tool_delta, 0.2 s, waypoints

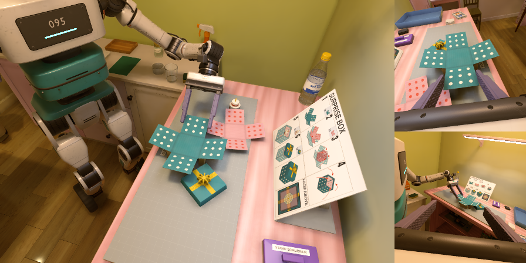R -510 359 462, 95 22 24, 26 -8 -96, 128. L 9 568 578, -21 62 -75, -96 0 27, 85. Base. Camera 637, 2 73 68, 100 -2 0

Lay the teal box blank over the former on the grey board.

R500500500 L499500501500500500518 B500500500
